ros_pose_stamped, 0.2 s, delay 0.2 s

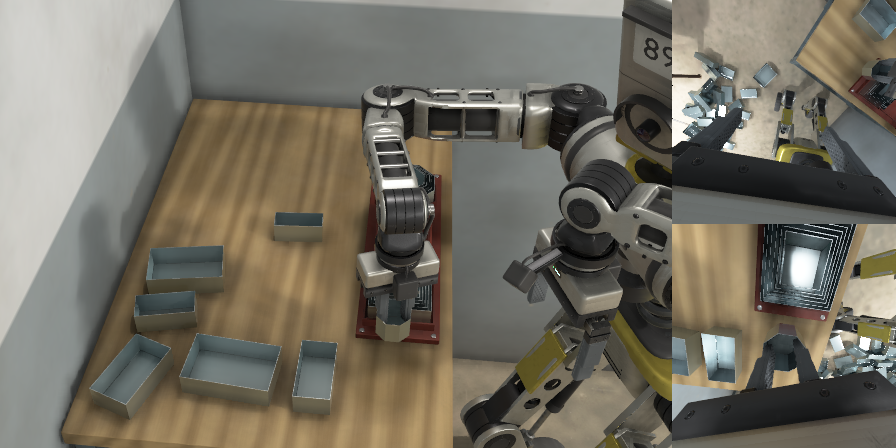R 398 -50 98, 0 1 -100, -100 -2 0, 26. L 283 192 303, 0 0 -100, 0 -100 0, 110. Base. Camera 709 742 1065, -19 -71 -68, -97 26 1
right_pose: {position: {x: 0.3982, y: -0.0503, z: 0.0975}, orientation: {x: -0.713, y: 0.701, z: 0.003, w: 0.005}}
right_gripper: {position: 0.0263}
left_pose: {position: {x: 0.2832, y: 0.1917, z: 0.3028}, orientation: {x: 1.000, y: 0.000, z: 0.000, w: 0.001}}
left_gripper: {position: 0.1100}
base: {forward: 0.0000, left: 0.0000, turn_left: 0.000}

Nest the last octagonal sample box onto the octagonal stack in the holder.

right_pose: {position: {x: 0.3533, y: -0.1596, z: 0.1091}, orientation: {x: -0.716, y: 0.698, z: 0.000, w: 0.003}}
right_gripper: {position: 0.0362}
left_pose: {position: {x: 0.2832, y: 0.1909, z: 0.3030}, orientation: {x: 1.000, y: 0.000, z: 0.000, w: 0.000}}
